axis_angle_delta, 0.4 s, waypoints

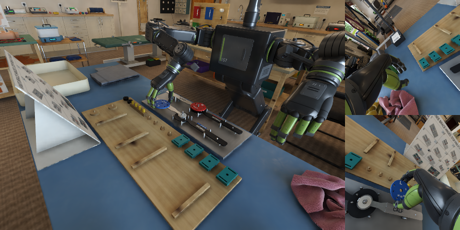R 507 -51 79, 2 0 -100, 99 -14 2, 66, tips 16 6 125, 23 87 126, 6 88 125, -10 42 56, -22 42 51. L 479 392 181, 0 1 -100, -100 -1 0, 24, tips 15 -27 125, 24 -67 125, 6 -67 125, -10 -40 66, -21 -39 60. Base. Camera 906 457 440, -57 -62 -55, -76 65 4

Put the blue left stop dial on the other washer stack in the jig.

right position: -4.7 6.7 -0.3; rotation: 0.00 0.06 -1.00 6.2; gripper: 5.2; thumb: 0.1 1.0 0.0; index: -0.1 -0.6 0.0; middle: 0.0 -0.5 -0.1; ring: 0.0 -0.1 0.1; little: 0.0 0.0 0.0
left position: -0.1 0.0 0.0; gripper: 2.4; thumb: 0.0 0.1 0.0; index: 0.0 0.0 0.0; middle: 0.0 -0.1 0.0; ring: 0.0 0.0 0.0; little: 0.0 0.0 0.0
base: 0.1 0.0 0.0
